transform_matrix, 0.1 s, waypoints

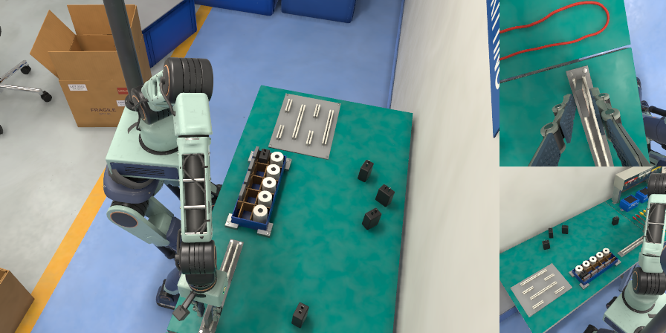R 234 -483 869, 0 0 -100, -99 16 0, 26. Base. Camera 387 -913 2000, -7 61 -79, 99 11 0
matrix: -0.163 -0.987 -0.001 0.234 -0.987 0.163 -0.002 -0.483 0.002 0.000 -1.000 0.869; gripper: 0.026
base: 0.000 0.000 0.000

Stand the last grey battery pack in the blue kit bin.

matrix: -0.155 -0.988 0.003 0.234 -0.988 0.155 0.003 -0.484 -0.003 -0.002 -1.000 0.869
